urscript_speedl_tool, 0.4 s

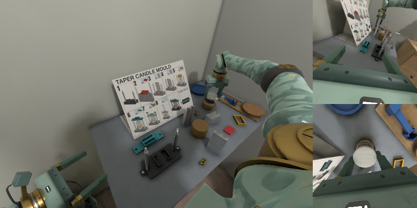R 333 441 606, 1 100 0, 100 -1 -3, 64. L -204 404 175, 60 22 77, 79 -2 -62, 110. Base. Head -39 40. Camera 535, 0 65 76, 100 0 0

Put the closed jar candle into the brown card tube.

speedl(in_tool([0.001, 0.000, 0.009, 0.00, 0.00, 0.00]), a=5) # right
rq_move(129) # right
speedl(in_tool([0.000, 0.000, 0.000, 0.00, 0.00, 0.00]), a=5) # left
rq_move(0) # left
set_base([0.000, 0.000, 0.000])
set_head([0.00, 0.00])
